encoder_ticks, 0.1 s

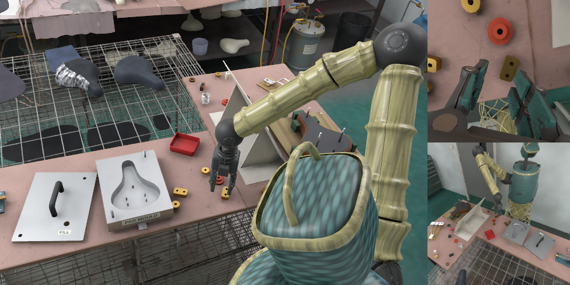R joints 147 27 27 128 -56 -44 97, 570 -158 933, 0 1 -100, -63 -78 -1, 42. Torso joints 567. Base. Camera -99 324 1906, 61 -39 -69, -48 -87 7
3717,2354,2355,3505,1408,1544,3151,42,567,0,0,2048

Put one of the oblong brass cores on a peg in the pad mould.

3718,2354,2353,3506,1406,1544,3151,42,567,0,0,2048
